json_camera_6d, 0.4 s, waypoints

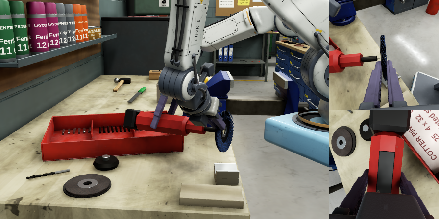R -14 48 1040, -36 93 5, 50 14 85, 55. L 137 39 896, 45 38 81, 85 9 -51, 9. Camera 444, 0 -96 -27
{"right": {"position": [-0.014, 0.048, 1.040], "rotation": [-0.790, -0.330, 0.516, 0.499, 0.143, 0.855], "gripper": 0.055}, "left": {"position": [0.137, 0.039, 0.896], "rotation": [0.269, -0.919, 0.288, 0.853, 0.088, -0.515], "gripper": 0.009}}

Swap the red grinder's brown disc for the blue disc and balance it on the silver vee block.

{"right": {"position": [-0.013, 0.044, 1.039], "rotation": [-0.790, -0.334, 0.515, 0.497, 0.144, 0.856], "gripper": 0.045}, "left": {"position": [0.122, 0.039, 0.904], "rotation": [0.268, -0.920, 0.288, 0.853, 0.088, -0.514], "gripper": 0.000}}
